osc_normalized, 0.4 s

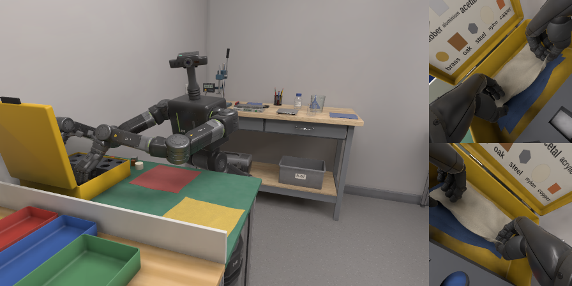R 667 -241 819, -19 -7 -98, 92 35 -20, 0, tips 16 45 122, 20 59 125, 4 58 125, -12 53 121, -28 55 109. L 623 -82 817, -10 -14 -99, -99 -3 10, 22, tips 15 -29 124, 21 -65 125, 4 -65 125, -13 -65 122, -28 -68 109. Base. Camera 1084 974 1307, -74 -61 -29, -64 77 2

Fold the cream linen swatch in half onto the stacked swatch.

[0.000, 0.000, 0.000, 0.000, 0.000, 0.000, 1.00, 0.000, 0.000, 0.000, 0.000, 0.000, 0.000, 0.000, 0.000, 0.000, 0.000, 0.000, 0.000, 0.000, 0.000, 0.000, -0.001, -0.005, 0.051, 0.000, 0.000, 0.000, 0.55, 0.000, 0.000, 0.000, 0.000, 0.000, 0.000, 0.000, 0.000, 0.000, 0.000, 0.000, 0.000, 0.000, 0.000, 0.000, 0.000, 0.000, 0.000]
